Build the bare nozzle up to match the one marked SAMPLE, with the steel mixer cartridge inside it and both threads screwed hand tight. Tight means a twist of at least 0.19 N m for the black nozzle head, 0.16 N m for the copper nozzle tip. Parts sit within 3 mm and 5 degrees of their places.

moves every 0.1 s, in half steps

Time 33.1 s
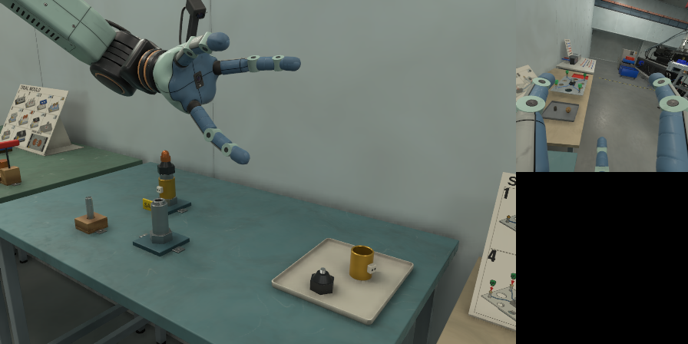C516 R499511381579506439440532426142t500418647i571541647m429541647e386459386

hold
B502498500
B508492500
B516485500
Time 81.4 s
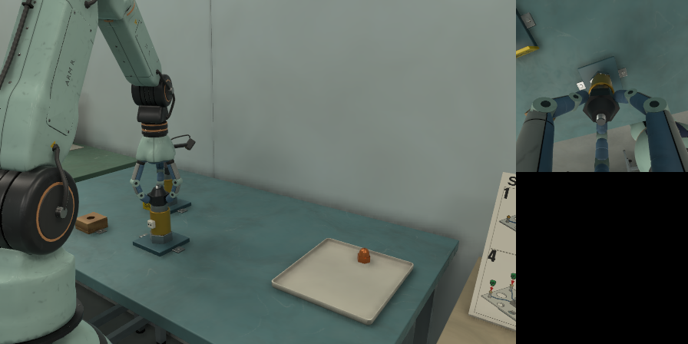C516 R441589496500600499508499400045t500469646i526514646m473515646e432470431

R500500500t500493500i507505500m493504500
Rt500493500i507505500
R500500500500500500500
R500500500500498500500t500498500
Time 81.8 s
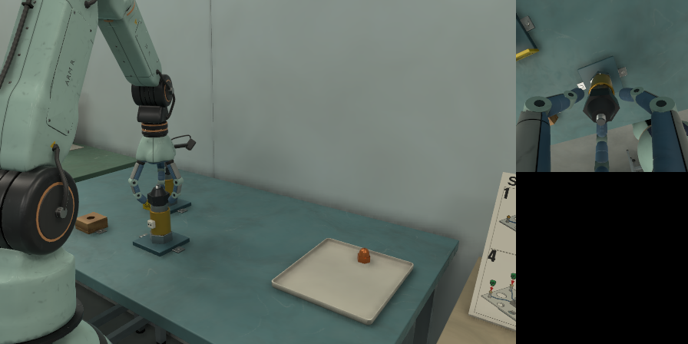C516 R441589496500600499507499400060t500462646i533519646m467519646e432470431

R500500500500466500500
R500500500500418500500
R500500500500390500500
R500500500500384500500
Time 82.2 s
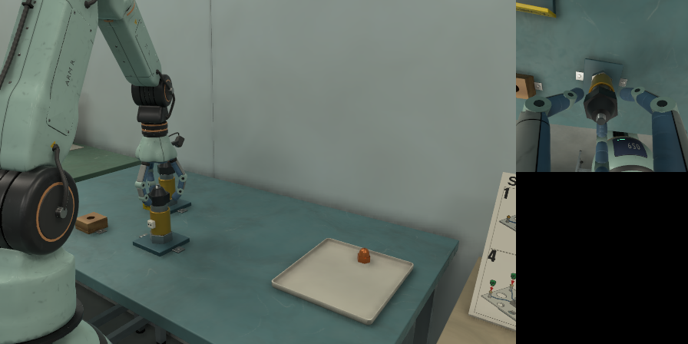C516 R441589496500600499564499423061t500461646i533519646m467519646e432470431

R499500501500382500500
R499500501501384501500
R500500500501382501500
R501500499500382500500
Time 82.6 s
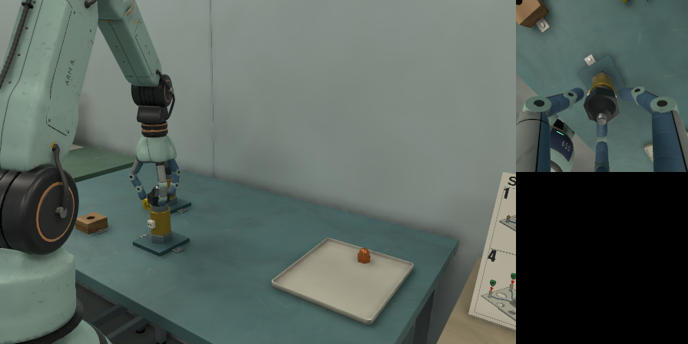C516 R441589496500600500600500500061t500461646i533519646m467519646e432470431

R500500500500384500500
R500500500500382500500
R500500500500382500500
R500500500500382500500
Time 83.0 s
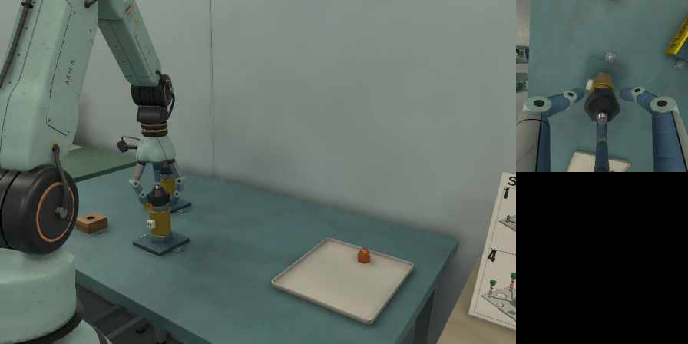C516 R441589496500600500563500578061t500461646i533519646m467519646e432470431

R500500500500382500500
R500500500500384500500
R500500500500382500500
R500500500500382500500
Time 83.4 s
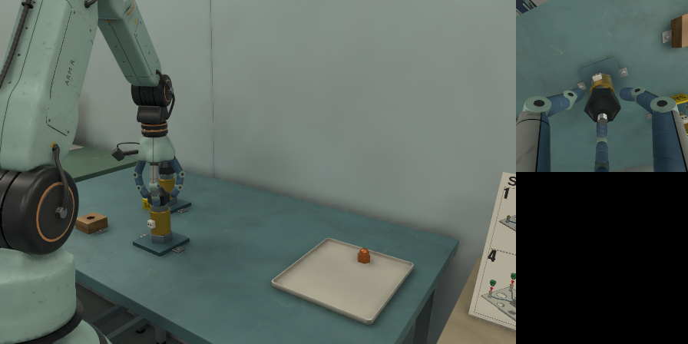C516 R441589496500600500480500598061t500461646i533519646m467519646e432470431

R500500500500384500500
R500500500500384500500
R500500500501382499500
R500500500501380499500
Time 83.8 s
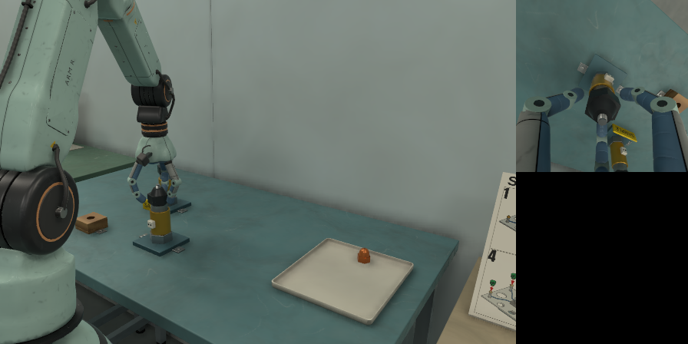C516 R441589496500600500412500547061t500461646i533519646m467519646e432470431

R500500500500382500500
R500500500500384500500t500502500i499499500m501499500
R500500500500384500500t500511500i490495500m510495500
R500500500501384499500
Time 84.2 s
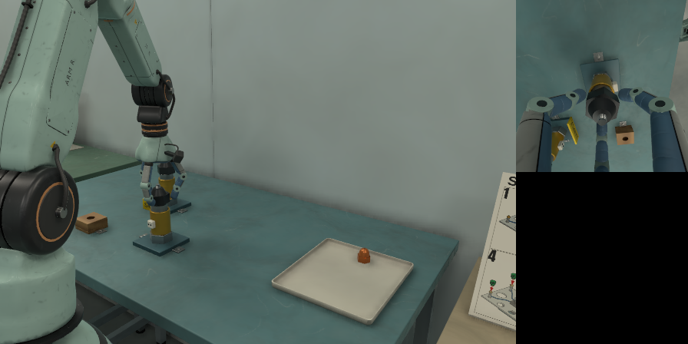C516 R441589496500600500408500462050t500468646i529517646m471517646e432470431

R500500500501416499500t500503499i496498499m504498499
R500500500500466500500t500509497i488493496m512493496
Rt500516493i480488490m521488490
R500498500500500500500t500520492i476485487m525486487
R500498500500502500500i477486488
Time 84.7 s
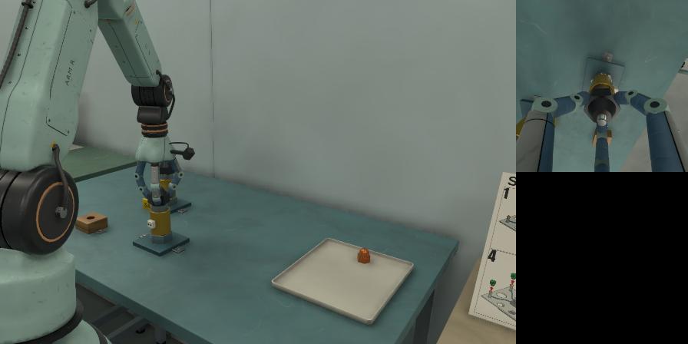C516 R441589496500600500421500439040t500472645i524514645m475514645e432470431

R500498500500536500500
R500498500500582500500
R500498500500610500500m523486488
R500498500500618500500
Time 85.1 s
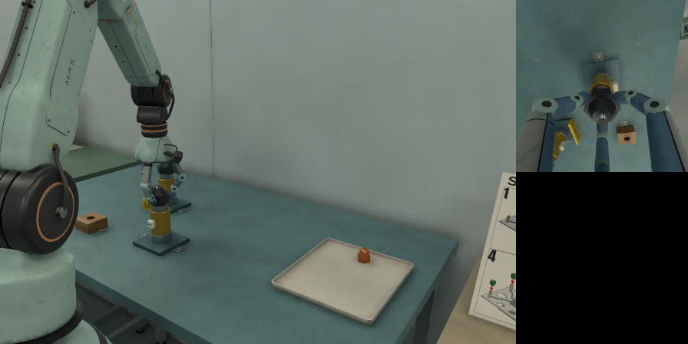C516 R441589496500600500401500485040t500472645i524514645m476514645e432470431

R500498500499618501500
R500498500499618501500
R501498499500618500500
R500498500500618500500
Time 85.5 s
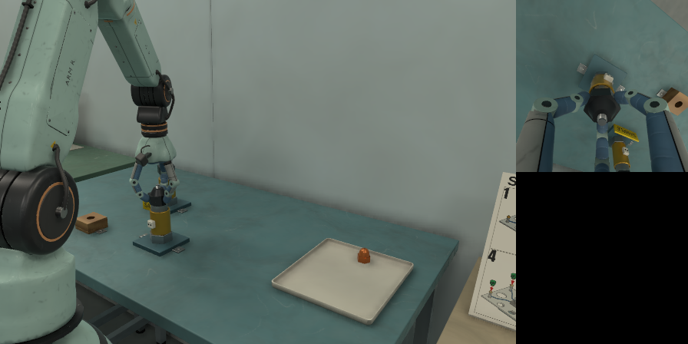C516 R441589496500600500426500568040t500472645i524514645m476514645e431470431

R500498500501616501500
R501498499501618501500
R500498500500618500500i476488488
R500498500499620501500
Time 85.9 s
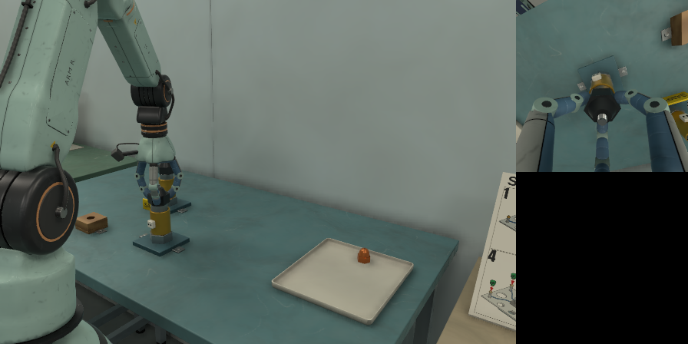C516 R441589496501600500504500600040t500472645i524514645m476514645e431470431

R500498500501618501500
R500498500500618500500
R500498500500618500500
R500498500500618500500
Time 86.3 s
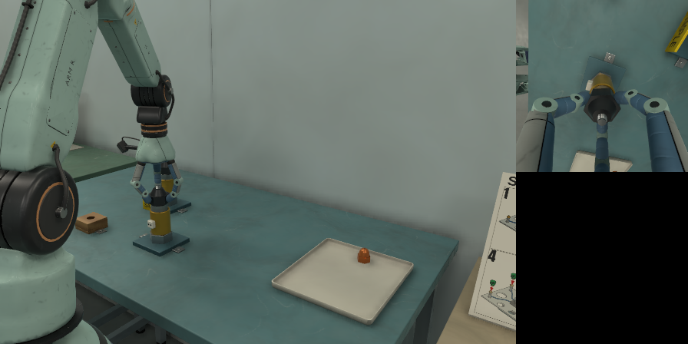C516 R441589496500600500580500560040t500472645i524514645m476514645e432470431

R501498499501618501500
R501498499501620501500
R500498500500620500500
R500498500500618500500
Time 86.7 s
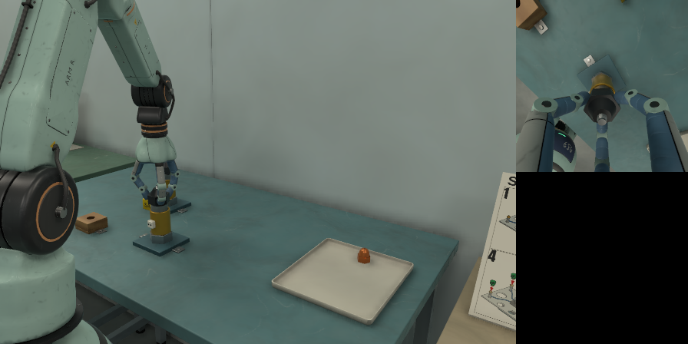C516 R441589496500600500597500476040t500472645i524514645m476514645e432470431

R500498500500618500500
R501498499500618500500t500516494i478489490m520487490
R501498499500618500500t500507497i490495496m510494496
R500498500500616500500t500499500i501500500m500501500
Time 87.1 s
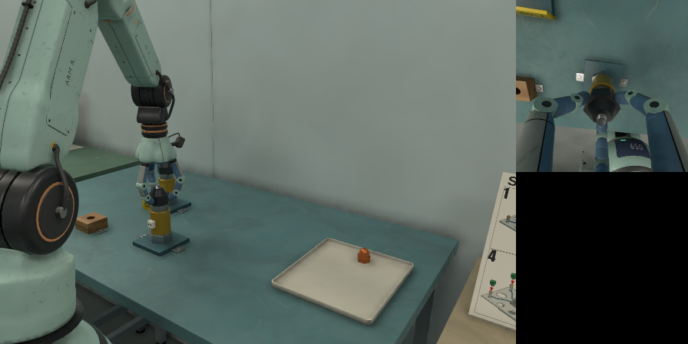C516 R441589496500600500543500410040t500471645i524514645m475514645e432470431

R500498500500582500500t500498500i502501500m498502500
R500500500500536500500t500496500i504502500m497502500
R500500500500508500500t500493500i506504500m494503500
Rt500493501i506504501m493503501
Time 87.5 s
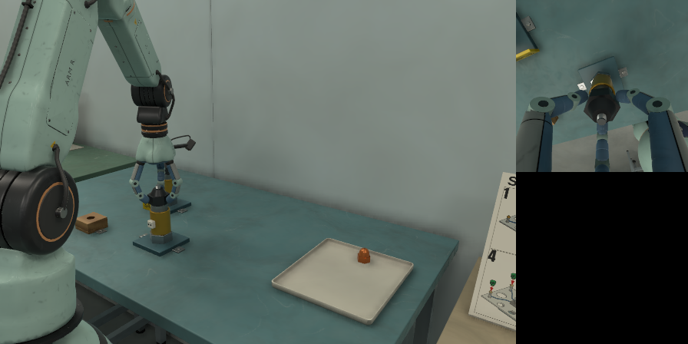C516 R441589496500600500507500400050t500467645i528516645m472517646e432470431

Rm495502501
R500500500500498500500
R500500500500464500500
R500500500500418500500
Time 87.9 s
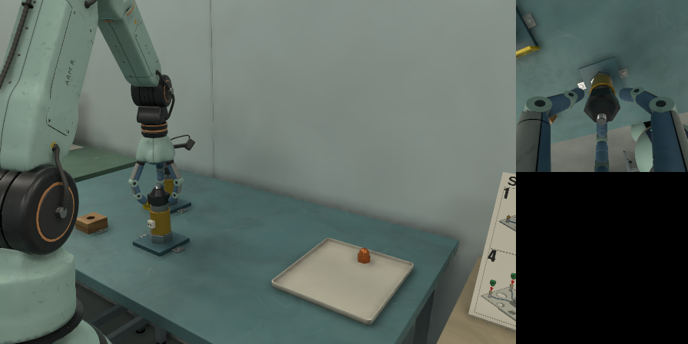C516 R441589496500600500518500402059t500462646i532519646m467519646e432470431

R501500499500390500500
R501500499500382500500
R500500500500384500500
R500500500500382500500
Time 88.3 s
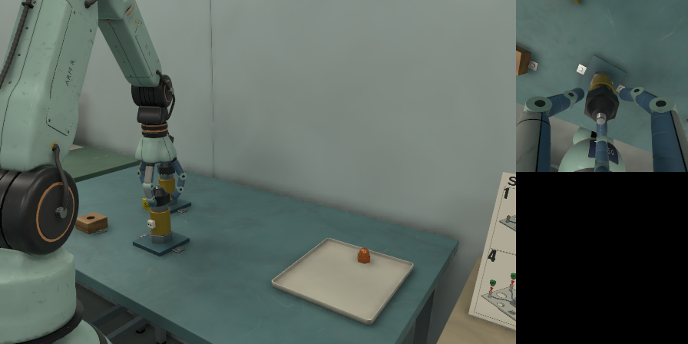C516 R441589496500600500585500448059t500462646i532519646m467519647e432470431

R500500500500382500500
R500500500500382500500
R500500500500384500500
R500500500500382500500
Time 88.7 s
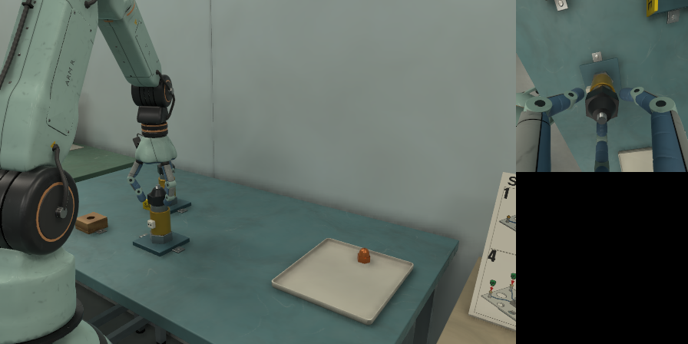C516 R441589496500600500595500533059t500462646i532519646m467519647e432470431

R500500500500382500500
R500500500500382500500
R500500500500382500500
R500500500500382500500
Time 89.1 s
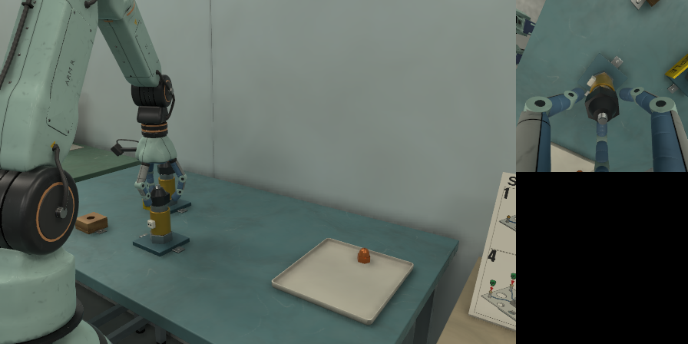C516 R441589496500600500534500594059t500462646i532519646m467519647e432470431

R500500500500384500500
R500500500500384500500
R500500500500382500500
R500500500500382500500
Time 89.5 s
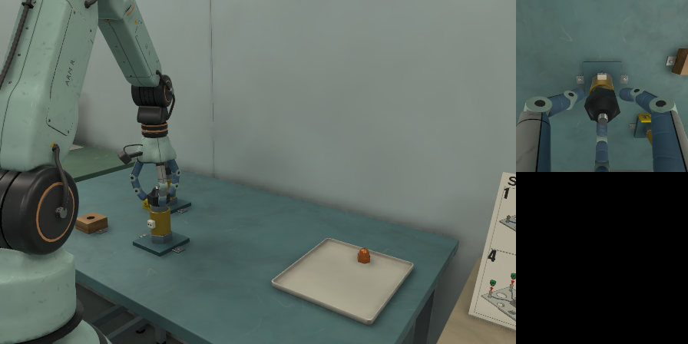C516 R441589496500600500449500586059t500462646i532519646m467519647e432470431

R500500500500382500500
R500500500501382499500
R500500500501382499500
R500500500500382500500t500502500i498499500m502499500
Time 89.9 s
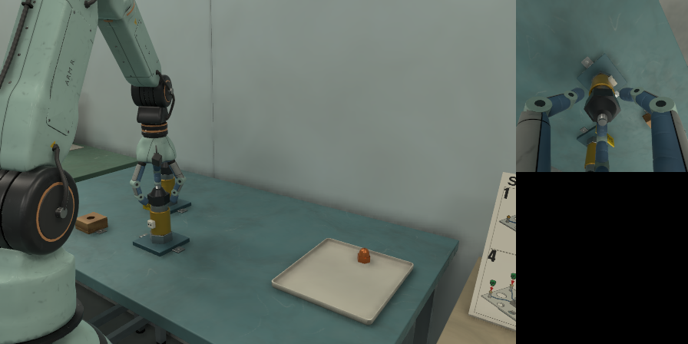C516 R441589496500600500401500516059t500462646i532519646m467519647e432470431

R500500500500382500500t500508500i493496500m507496500
R500500500500384500500t500507499i492495498m509495498
R500500500500418500500t500505500i496498500m504498500
R500500500500464500500t500504500i497498500m500501500
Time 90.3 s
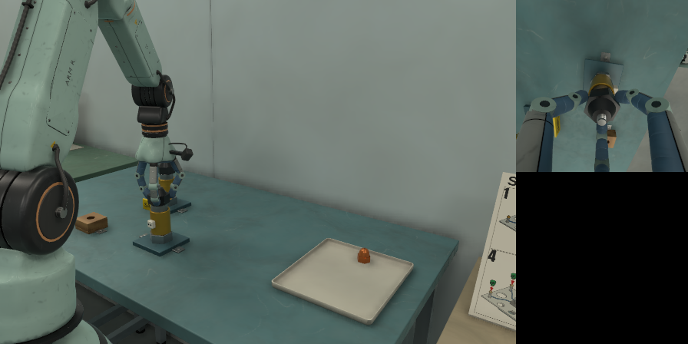C516 R441589496500600500419500442045t500469646i526515646m473515646e432470431

Ri498499501m499501501
Rt500503499i496498499m505497499
Rt500511496i486492494m515491494
R500500500500534500500t500518492i477487488m524486488
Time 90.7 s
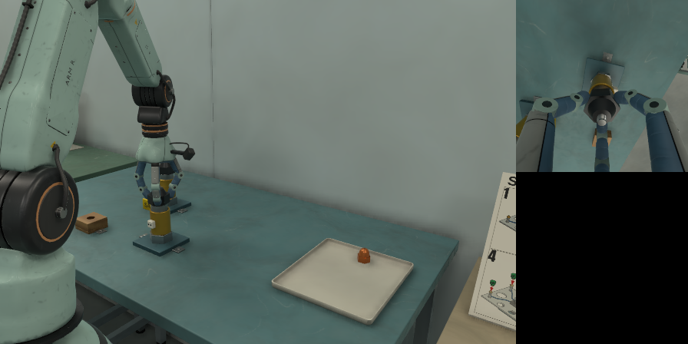C516 R441589496500600500419500442041t500471646i524514646m475515646e432470431

R500500500500580500500t500520492i476486487m526485487
R500500500500608500500m524485487
R500500500500614500500t500519492
R500500500500614500500i476486487
